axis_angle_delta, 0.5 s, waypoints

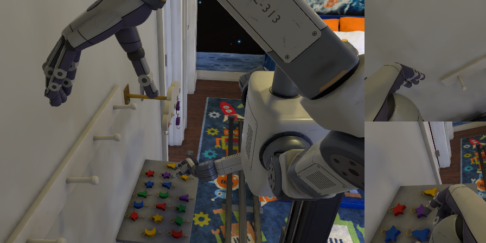R 352 -396 112, 78 -11 -62, -19 -98 -6, 29, tips 15 16 125, 15 77 125, 7 44 74, -10 40 66, -21 39 59. L 413 369 921, 0 0 -100, -100 0 0, 96, tips 15 12 123, 21 -106 124, 4 -106 125, -13 -107 122, -28 -104 102. Base. Camera 310 763 1120, 1 -85 -53, -100 -1 0

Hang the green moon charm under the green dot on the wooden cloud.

right position: 2.6 5.3 -6.7; rotation: 0.01 0.99 0.13 21.7; gripper: 2.8; thumb: 0.0 0.0 0.0; index: 0.0 0.0 0.0; middle: 0.0 0.0 0.0; ring: 0.0 0.0 0.0; little: 0.0 0.0 0.0
left position: 0.0 0.0 0.0
base: 0.0 0.0 0.0
